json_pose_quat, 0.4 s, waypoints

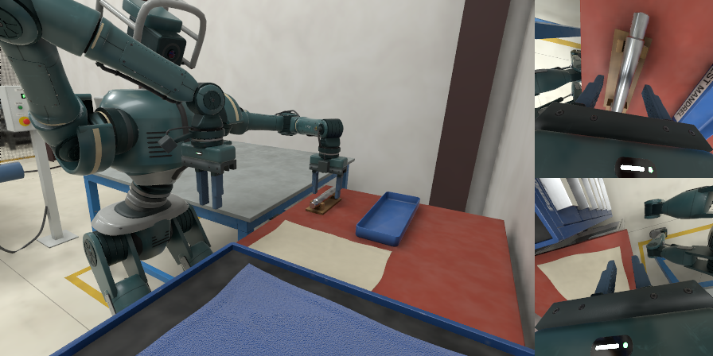R 343 -95 1007, 1 1 -100, -100 -3 -1, 28. L 383 376 906, 0 0 -100, 100 6 0, 68. Base. Camera 806 -518 1248, -57 77 -29, 80 60 2
{"right": {"position": [0.343, -0.095, 1.007], "rotation": [0.006, -0.718, 0.696, -0.001], "gripper": 0.028}, "left": {"position": [0.383, 0.376, 0.906], "rotation": [0.000, 0.684, 0.729, 0.001], "gripper": 0.068}, "base": [0.000, 0.000, 0.000]}

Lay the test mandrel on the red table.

{"left": {"position": [0.383, 0.376, 0.890], "rotation": [0.001, 0.683, 0.730, 0.001], "gripper": 0.044}}
